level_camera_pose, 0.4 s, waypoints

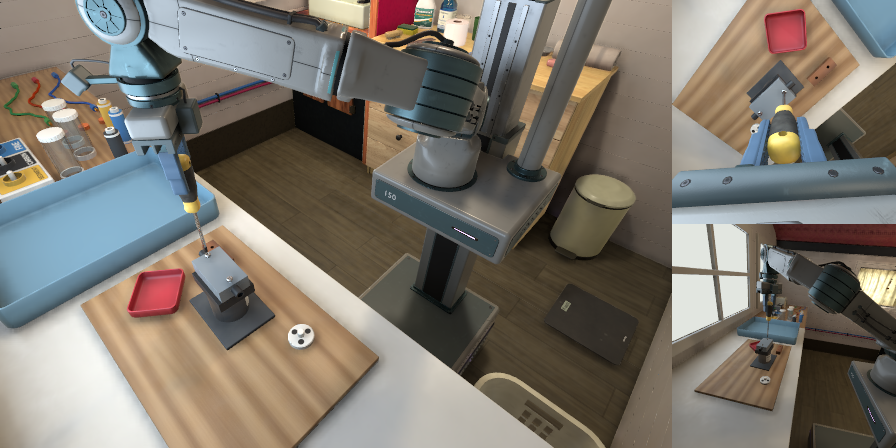R -224 318 451, 0 100 0, -9 0 100, 29. Camera 616, 0 67 74, 100 0 0
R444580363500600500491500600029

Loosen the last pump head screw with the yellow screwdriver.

R444580363500600500491500600020
